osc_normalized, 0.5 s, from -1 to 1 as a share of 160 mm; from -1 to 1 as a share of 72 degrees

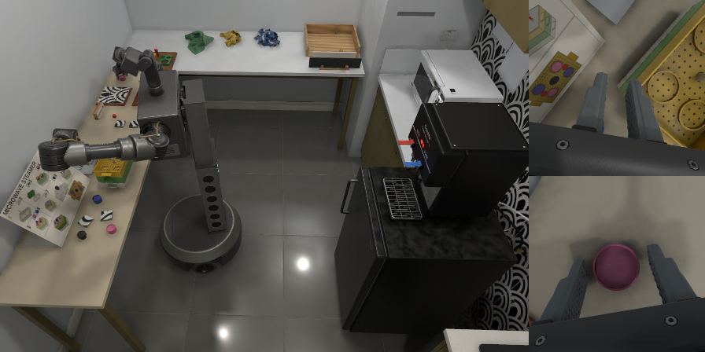R 411 -916 27, 26 -37 -89, -82 -57 0, 58. L 475 73 181, 11 -35 -93, -96 -29 0, 20. Base. Camera -198 1453 1522, -11 -64 -76, -99 17 0

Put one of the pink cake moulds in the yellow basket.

[0.002, 0.002, 0.000, 0.000, 0.000, 0.000, 0.31, 0.000, 0.000, 0.000, 0.000, 0.000, 0.000, 0.64, 0.000, 0.000, 0.000]
